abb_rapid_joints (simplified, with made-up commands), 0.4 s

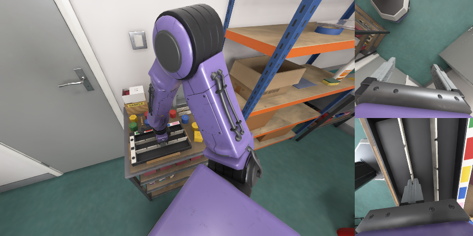R joints 152 -1 -6 131 16 -26 115, 382 -275 814, 0 0 -100, 85 -53 0, 2. L joints 165 -14 -38 98 49 -94 -12, 429 402 1100, 0 0 -100, 0 100 0, 94. Torso joints 662. Base. Head -50 47. Camera 101 -62 1379, 44 -53 -73, -77 -64 0
T_ROB_R: MoveAbsJ [152.4,-1.1,-5.8,130.6,16.3,-25.8,115.0], v10, fine, tool0;
T_ROB_R: g_MoveTo 2.0;
T_ROB_L: MoveAbsJ [164.9,-13.7,-38.3,98.4,48.5,-93.9,-11.9], v10, fine, tool0;
T_ROB_L: g_MoveTo 94.0;
Set_torso [662.5];
Set_base [0.0,0.0,0.0];
Set_head [-50.5,46.5];

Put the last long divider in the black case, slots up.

T_ROB_R: MoveAbsJ [151.4,-0.8,-5.8,130.3,16.2,-24.9,114.6], v20, fine, tool0;
T_ROB_R: g_MoveTo 0.0;
